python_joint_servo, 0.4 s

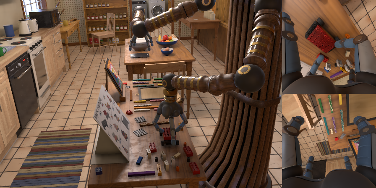R joints 29 66 79 95 -66 -102 -130, 259 -852 1075, 0 0 -100, 98 18 0, 195, tips 0 -110 179, 109 0 179, 0 109 179, -109 0 179. L joints 43 61 -115 108 53 -78 54, 527 98 838, 1 1 -100, -93 37 -1, 59, tips 0 38 169, 139 0 164, 0 -40 170, -143 0 160. Torso joints 483. Base. Camera 1150 1199 1598, -36 -85 -39, -91 41 -4
right.servo_j([0.506, 1.155, 1.376, 1.664, -1.161, -1.784, -2.261])
right.gripper.move(0.195)
right.move_thumb(0.000, -0.110, 0.179)
right.move_index(0.109, 0.000, 0.179)
right.move_middle(0.000, 0.109, 0.179)
right.move_ring(-0.109, 0.000, 0.179)
left.servo_j([0.749, 1.072, -2.010, 1.887, 0.932, -1.365, 0.938])
left.gripper.move(0.059)
left.move_thumb(0.000, 0.038, 0.169)
left.move_index(0.139, 0.000, 0.164)
left.move_middle(0.000, -0.040, 0.170)
left.move_ring(-0.143, 0.000, 0.160)
torso.move(0.483)
base.move(0.000, 0.000, 0.000)

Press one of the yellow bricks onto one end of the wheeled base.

left.servo_j([0.747, 1.077, -2.008, 1.890, 0.937, -1.367, 0.941])
left.gripper.move(0.058)
left.move_thumb(0.000, 0.039, 0.170)
left.move_index(0.146, 0.000, 0.157)
left.move_middle(0.000, -0.039, 0.170)
left.move_ring(-0.146, 0.000, 0.158)
